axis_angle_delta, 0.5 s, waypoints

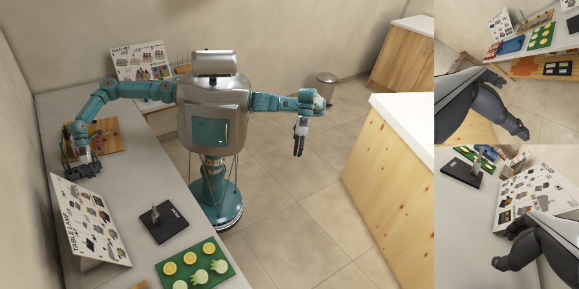R 453 -525 108, -3 9 -100, 93 36 0, 50, tips 15 14 124, 21 79 125, 4 80 125. L 309 420 302, 0 0 -100, -100 0 0, 96, tips 15 12 123, 21 -106 124, 4 -106 125. Base. Camera 1310 196 1129, -75 -10 -66, -15 99 3

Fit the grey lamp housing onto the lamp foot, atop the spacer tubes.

right position: -4.9 -9.9 -0.7; rotation: -0.28 -0.14 0.95 17.9; gripper: 5.1; thumb: 0.0 0.0 0.0; index: 0.0 0.0 0.0; middle: 0.0 0.0 0.0
left position: 0.0 0.0 0.0; rotation: 0.70 0.71 -0.07 0.1
base: 0.0 0.0 0.0
